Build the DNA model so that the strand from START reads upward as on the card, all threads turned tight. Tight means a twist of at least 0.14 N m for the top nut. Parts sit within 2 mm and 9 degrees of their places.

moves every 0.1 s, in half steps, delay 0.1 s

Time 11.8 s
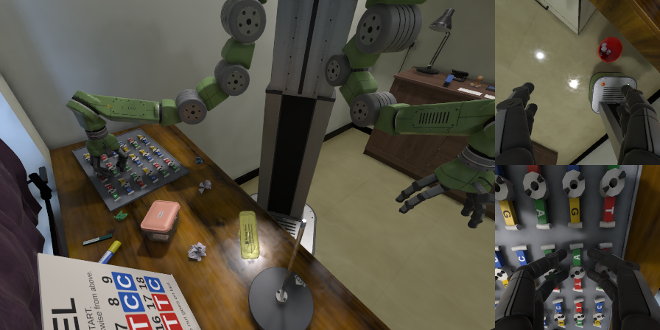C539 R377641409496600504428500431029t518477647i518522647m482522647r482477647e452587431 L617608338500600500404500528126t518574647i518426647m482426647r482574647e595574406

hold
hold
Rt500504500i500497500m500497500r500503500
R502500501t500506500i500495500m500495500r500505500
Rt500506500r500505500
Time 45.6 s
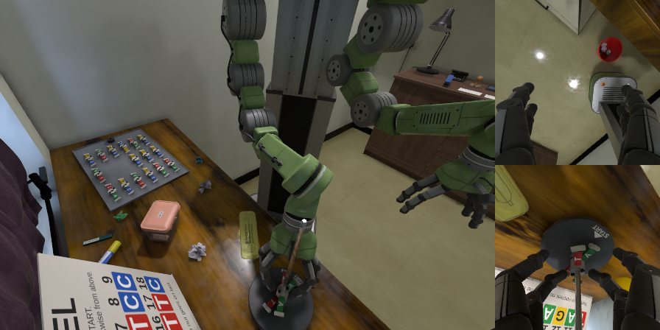C539 R522631305492594467597500475090t518453647i518559647m482524647r482476647e508586399 L617608338500600500404500528126t518574647i518426647m482426647r482574647e595574406

R487452530511500497500t500512500i500488500
R470454538519500495500t500512500i500488500
R445454537525502494500t500511500i500488500
R422458533530502492500t500505500i500488500
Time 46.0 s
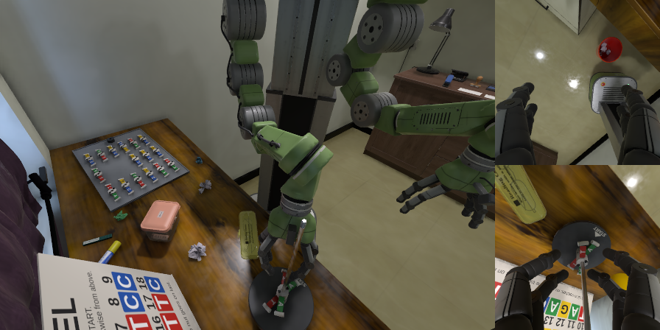C539 R521623309493596472597500475062t518468647i518546647m482523646r482477646e506583399 L618609338500600500404500528126t518574647i518426647m482426647r482574647e595574406

R400462526535502493500t500504500i500488500
R386466523536502491500i500488500
R376472521538504490500t500501500i500499500m500498500r500501500
R367478520539502489500t500507498i500493498m500490497r500510497
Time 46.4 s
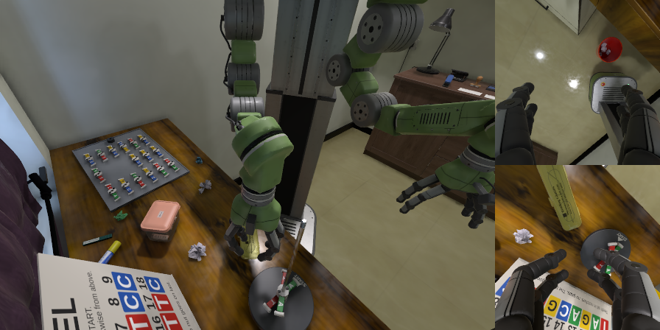C539 R501614317499600497597500474037t518477647i518530647m482523646r482477646e498573393 L617609338500600500404500528126t518574647i518426647m482426647r482574647e595574406

R363484523538500490500t501500500i500494500m500500501r500499500
R362490527536500491500t500499500m500503500
R365496531533496492500m500505501r500495501e424418452
R367498535527494493500e423432456
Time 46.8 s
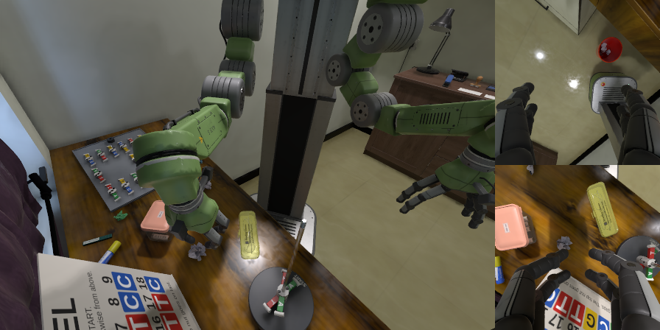C539 R472611321507597524596500473029t519478646i518524646m482521646r482479646e483556382 L617608338500600500404500528126t518574647i518426647m482426647r482574647e595574406

R369498543524490496500e428454468
R375502553518488497500
R380500564512484500500e444494508
R388500575506480501500e457514533
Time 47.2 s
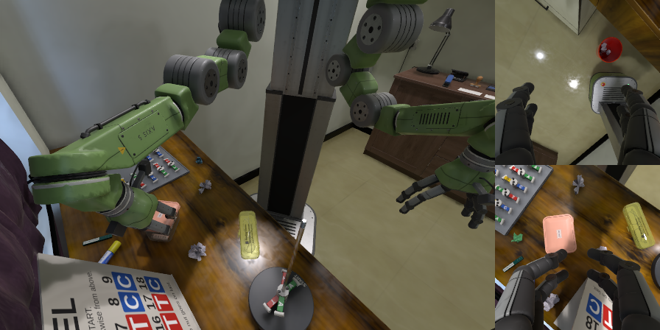C539 R448611329510591541598499478029t518477646i518523647m482523646r482477646e467545375 L617609338500600500404500528126t518574647i518426647m482426647r482574647e595574406

R399500591499476502500e473538561
R411498603492472502500
R424498615487470502500
R436498622485468502500
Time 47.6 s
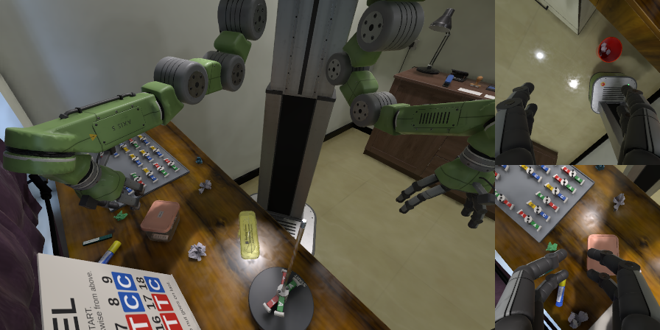C539 R422611348503590543600499496029t518477646i518523647m482523646r482477646e460550388 L617608338500600500404500528126t518574647i518426647m482426647r482574647e594573406

R447498627484466500500
R457498630484466500500
R465504636483464497500
R473510638481462496500
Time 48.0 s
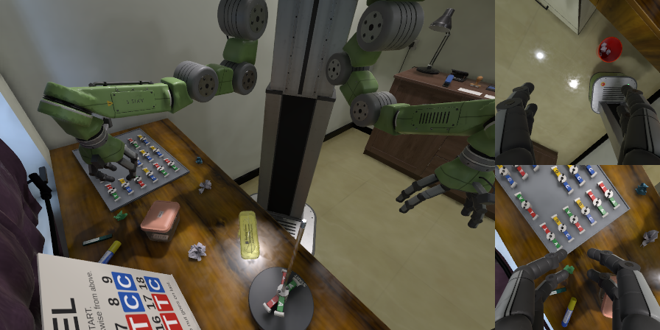C539 R409611374494595530598500520029t518477646i518523647m482523646r482477646e465559412 L617608338500600500404500528126t518574647i518426647m482426647r482574647e595573406

R479518637481462493500
R484526635482462491500
R490536634485462491500
R493544629485464491500
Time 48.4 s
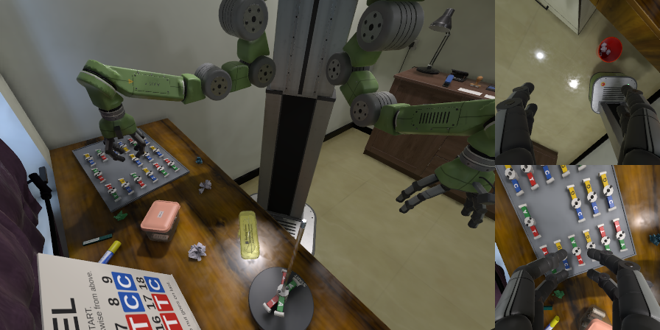C539 R404615402493599514589500546029t518477646i518523647m482523646r482477646e473565432 L617608338500600500404500528126t518574647i518426647m482426647r482574647e595573406

R496548623486466492500
R497548617489468491500
R499548607492472490500
R501544596493476491500
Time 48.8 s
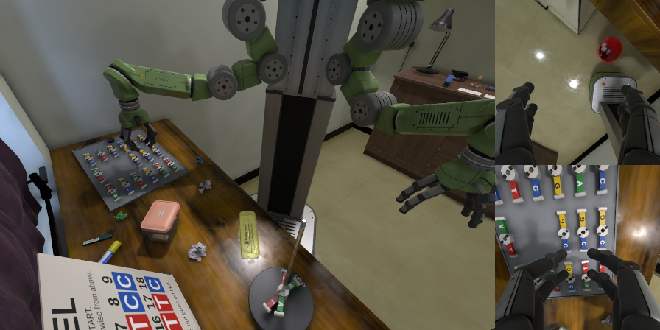C539 R402625428498600501574500567029t518477646i518523647m482523646r482477646e479569442 L617608338500600500404500528126t518574647i518426647m482426647r482574647e595574406

R503538576494480494500
R501528557496484495500
R502520532
R500512512
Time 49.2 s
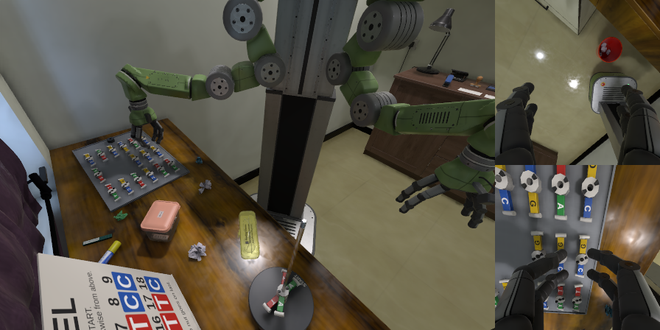C539 R402633445504600496563500578029t518477646i518523647m482523646r482477646e477570446 L617608338500600500404500528126t518574647i518426647m482426647r482574647e595574406

R502506501
hold
hold
hold
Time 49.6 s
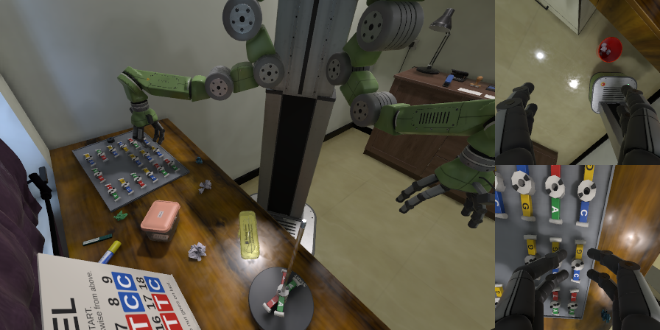C539 R403635446505600497562500578029t518477646i518523647m482523646r482477646e477571446 L617608338500600500404500528126t518574647i518426647m482426647r482574647e595574406

hold
hold
hold
R503500499
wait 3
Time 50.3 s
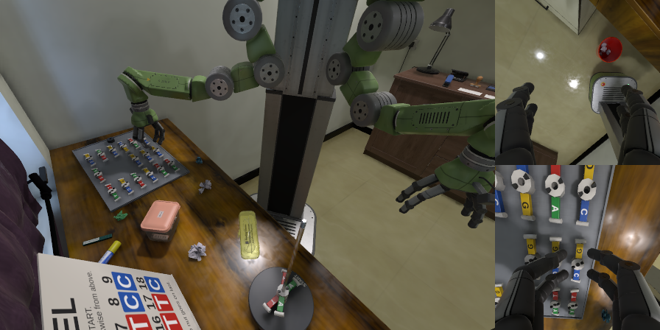C539 R403635446504600497562500578029t518477646i518523647m482523646r482477646e477571446 L617608338500600500404500528126t518574647i518426647m482426647r482574647e595574406

R504500505500514500500
R506500506500526500500
R507506504500520500500
R503514502500508500500
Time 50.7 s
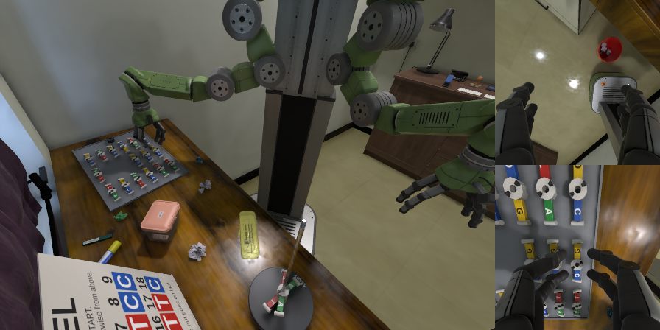C539 R403635446504600496571500571029t518477646i518523647m482523646r482477646e478572446 L617608338500600500404500528126t518574647i518426647m482426647r482574647e595574406

R502524501
R499528502
R500524500
R502518501
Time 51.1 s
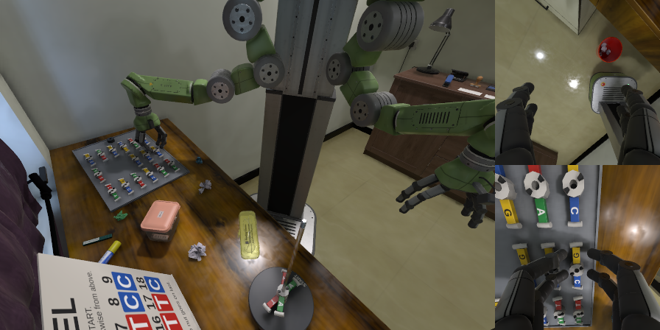C539 R404640446504600496572499569029t518477646i518523647m482523646r482477646e478574446 L617608338500600500404500528126t518574647i518426647m482426647r482574647e595574406

R502508501499500502500
hold
hold
hold
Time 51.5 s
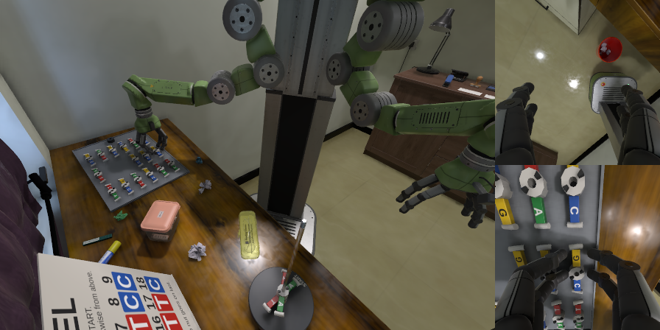C539 R403642446504600496572500569029t518477646i518523647m482523646r482477646e478575446 L617608338500600500404500528126t518574647i518426647m482426647r482574647e595574406

R500502500
Ri500501500
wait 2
R501502503t500504500i500496500m500496500r500504500
R500502504
Rt500504500m500496500e497510501
R499502502t500504500i500496500m500496500r500504500
Rt500504500i500496500m500500501r500501500
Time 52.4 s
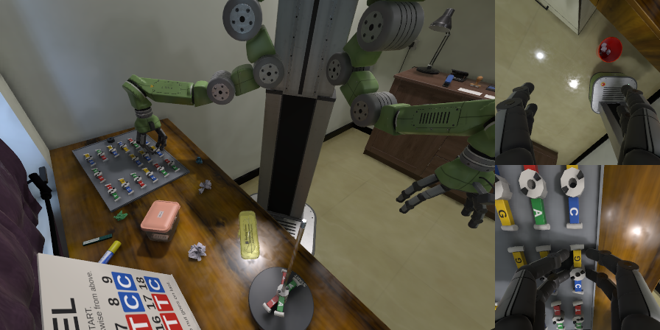C539 R403642447504600496572500569023t518481646i518520646m482520646r482480646e478575446 L617608338500600500404500528126t518574647i518426647m482426647r482574647e595574406

R500502500500498500500t500504500m500501500r500499500
Rt500504500i500496500
Rt500504500
Rt500504500i500496500
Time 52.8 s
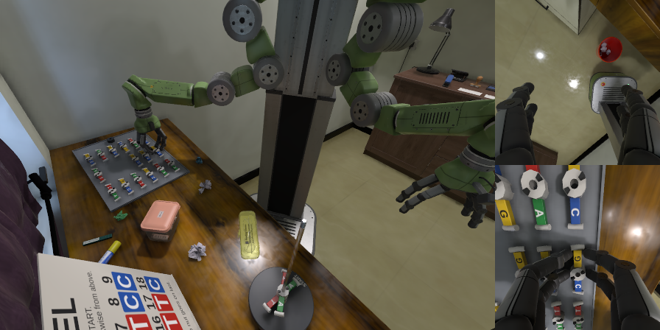C539 R403642447503600497572500570014t518486646i518516646m482520647r482480646e478576446 L617608338500600500404500528126t518574647i518426647m482426647r482574647e595574406

Rt500504500i500496500
R502498501t500499500
R502492501t500508496i500488495m500487495r500513495
R502478501t500518491i500476487m500473488r500526489
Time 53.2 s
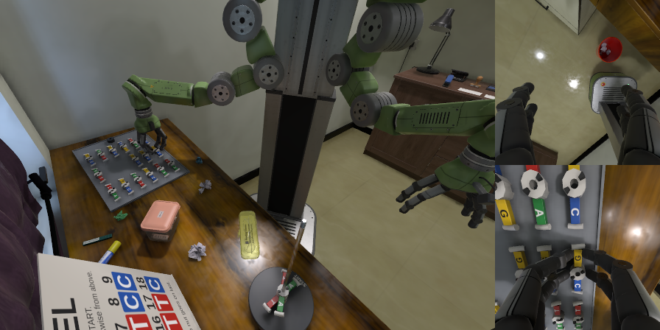C539 R403642447503600497571500570010t518488647i518513647m482520647r482480646e478576446 L617608338500600500404500528126t518574647i518426647m482426647r482574647e595574406

R500466500t500525486i500467480m500465482r500535482
R500462488
R501460471r500533483
R503460455498502499500r500532483
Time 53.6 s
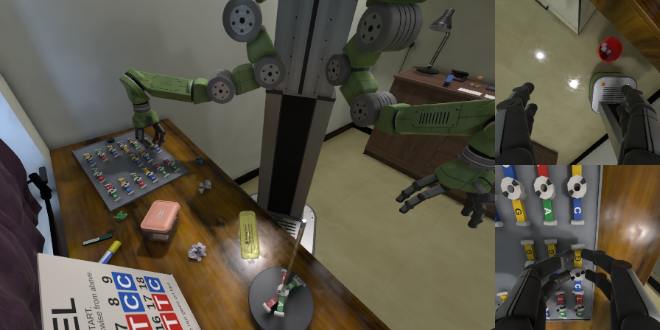C539 R403636446503600496572500570005t518490645i518512645m482517645r482483645e478574446 L617608338500600500404500528126t518574647i518426647m482426647r482574647e595574406

R504460442498504499500
R506460431498506499500
R511458420
R514458410498506499500
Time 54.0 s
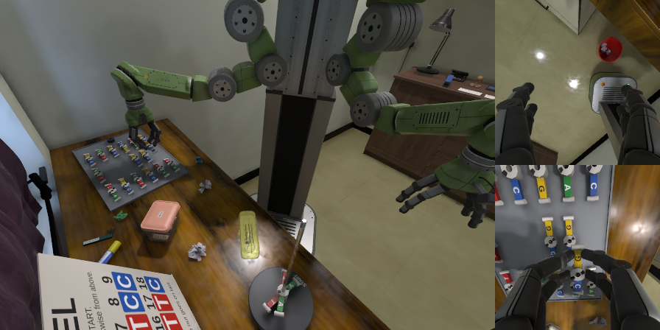C539 R404627431503600496574500568005t518490645i518512645m482517645r482483645e478571444 L617608338500600500404500528126t518574647i518426647m482426647r482574647e595574406

R517458401498506499500
R519456395498506499500
R525456389498508499500
R529454385498508499500
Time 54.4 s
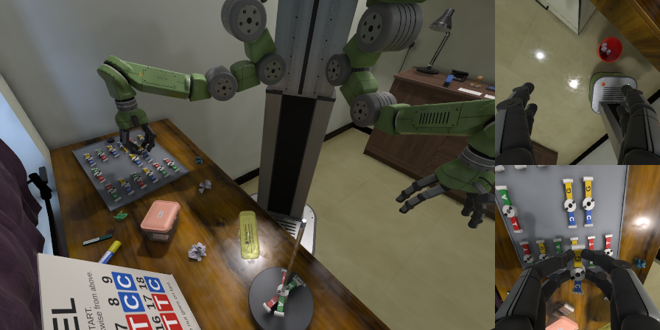C539 R408619413503600496576500565005t518490645i518512645m482517645r482483645e478569439 L617608338500600500404500528126t518574647i518426647m482426647r482574647e595574406

R533454382497508498500
R539456381497508498500
R543456381497508498500
R548454382497508498500
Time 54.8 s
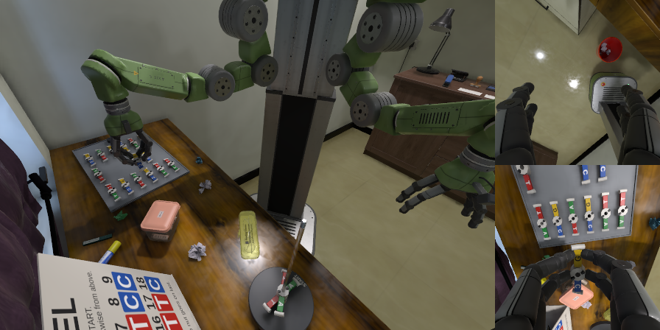C539 R415609387504600495580500560005t518490645i518512645m482517645r482483645e475566432 L617608338500600500404500528126t518574647i518426647m482426647r482574647e595574406

R553452385498508499500
R560452389498508499500
R565450392498508499500
R570448395499508502500
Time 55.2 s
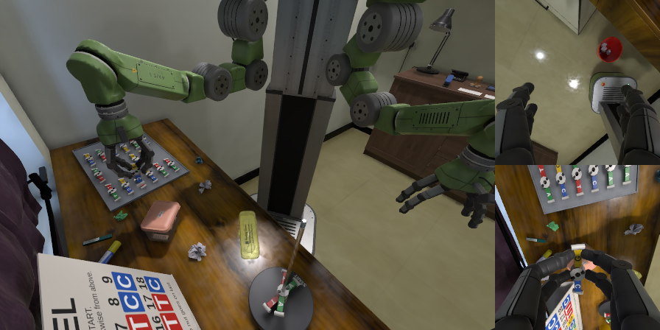C539 R428599360504600495584499555005t518490645i518512645m482517645r482483645e473561420 L617608338500600500404500528126t518574647i518426647m482426647r482574647e595574406

R574446400499508502500
R580446406500508500500
R584444410500508500500
R590442416498508499500
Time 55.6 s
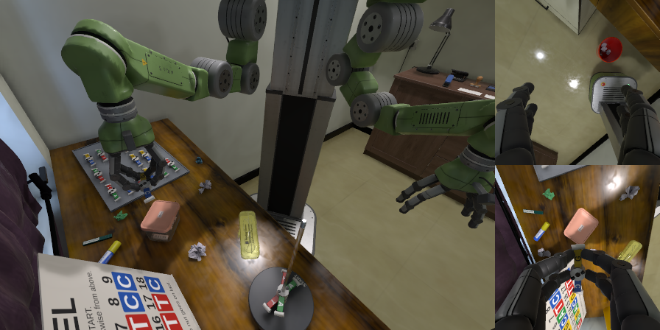C539 R444588338503600496587500550005t518490645i518512645m482517645r482483645e475554407 L617608338500600500404500528126t518574647i518426647m482426647r482574647e595574406

R594442421497508501500e527452446
R597442428497508501500e534448448 Le501500498
R601442432498508499500
R605446437498508499500
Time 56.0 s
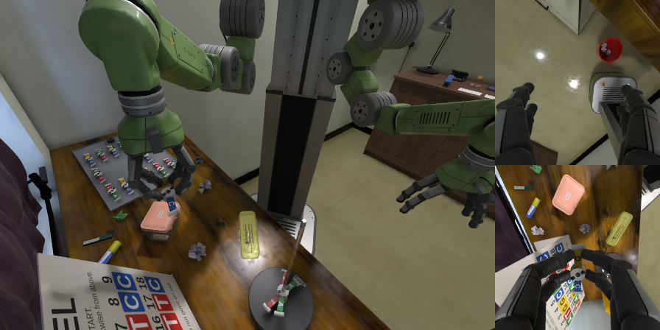C539 R462577323502600496589500545005t518490645i518512645m482517645r482483645e481543395 L617608338500600500404500528126t518574647i518426647m482426647r482574647e595573406

R608446441498506499500
R611452450498506499500
R612460457498506499500
R610470468498504499500
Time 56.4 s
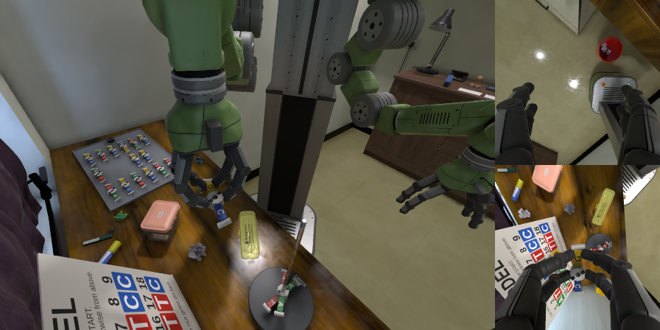C539 R488565309502600496592500540005t518490645i518512645m482517645r482483645e490534384 L617609338500600500404500528126t518574647i518426647m482426647r482574647e595574406

R604480478498504499500
R596496488498504499500e546498486
R585506495498504499500e543506491
R568512499e534514494
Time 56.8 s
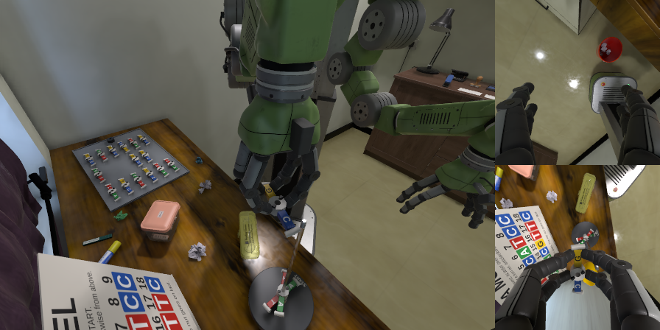C539 R510563305502600496593500537005t518490645i518512645m482517645r482483645e501530378 L618609338500600500404500528126t518574647i518426647m482426647r482574647e594574406

R550514502498502499500e525514497
R527512502e513510501
R508508502e503506502
Re500504500
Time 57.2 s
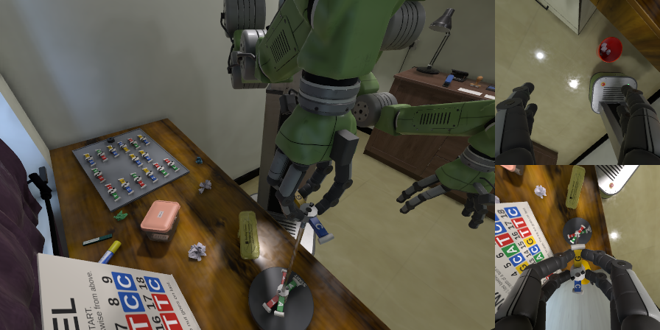C539 R520566304502600495593500536005t518490645i518512645m482517645r482483645e507532378 L618609338500600500404500528126t518574647i518426647m482426647r482574647e595574406

hold
hold
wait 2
R497496505
hold
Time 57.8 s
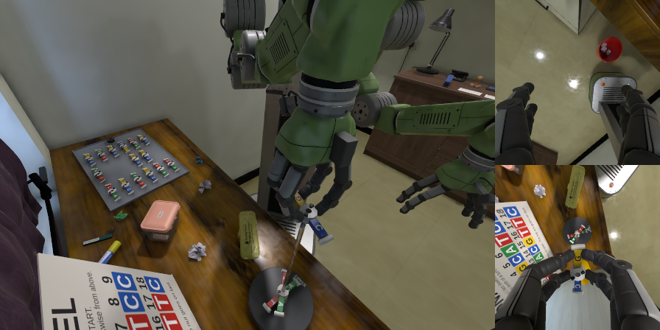C539 R520566304502600495593500536005t518490645i518512645m482517645r482483645e507533378 L618609338500600500404500528126t518574647i518426647m482426647r482574647e595574406

R497498505
hold
hold
R499502502
R499506502500502500500
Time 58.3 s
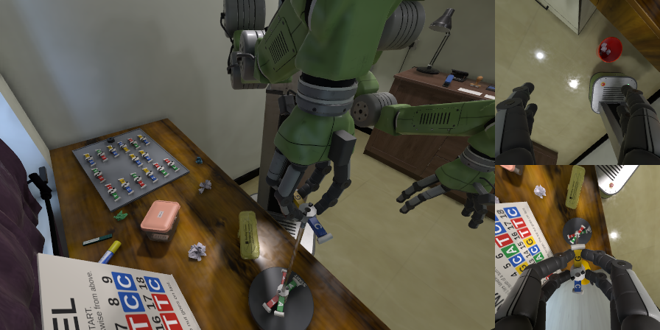C539 R520566305502600495593500536005t518490645i518512645m482517645r482483645e507533378 L617608338500600500404500528126t518574647i518426647m482426647r482574647e595574406

R499508502
R499510502
R498514503
R498516503e498512503
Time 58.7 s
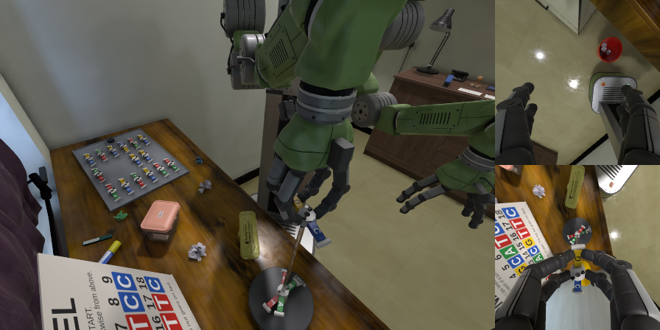C539 R520568304502600495594500535005t518490645i518512645m482517645r482483645e507534378 L617609338500600500404500528126t518574647i518426647m482426647r482574647e595574406

Re499506502
R498502503
hold
hold
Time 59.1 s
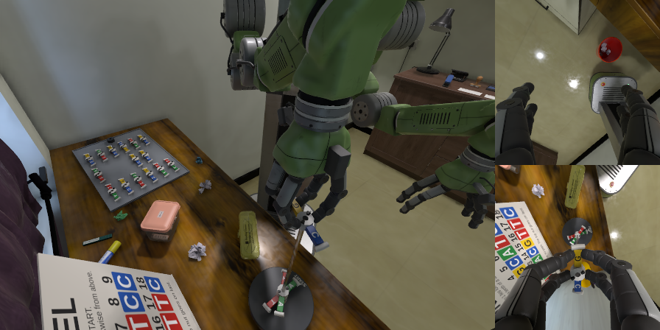C539 R520570304502600495594500535005t518490645i518512645m482517645r482483645e507536378 L617609338500600500404500528126t518574647i518426647m482426647r482574647e595574406

Rt500505496i500487493m500467483r500532484
Rt500485501i500508500m500479491r500520492
Rt500477505i500514504
Rt500477504i500514504r500521491
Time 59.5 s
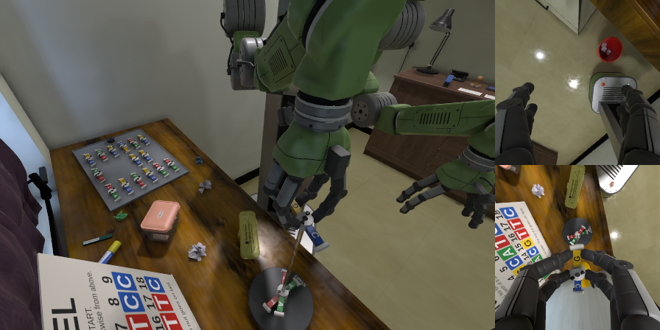C539 R520570304502600495594500535009t518487645i518512644m482517645r482482646e507536378 L617609338500600500404500528126t518574647i518426647m482426647r482574647e595574406

Rt500477502i500515503
Rt500481499i500515502
Rt500482497i500515501m500485494r500515494
Rt500488497i500515500
